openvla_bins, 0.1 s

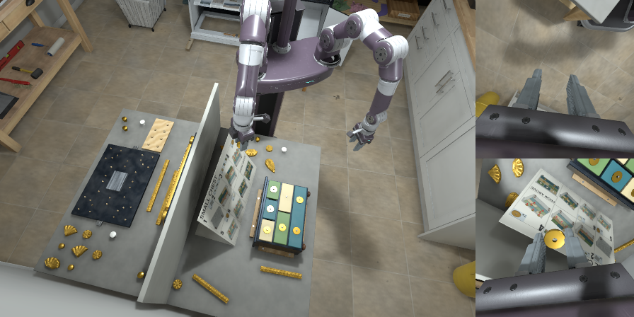R 13 -58 1045, -4 49 87, 46 78 -42, 32. L 581 -70 1324, -3 49 87, -18 -86 48, 41. Base. Camera 1255, 3 -49 -87

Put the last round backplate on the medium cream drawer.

143 139 131 128 124 120 74 128 128 128 128 128 128 112 128 128 128
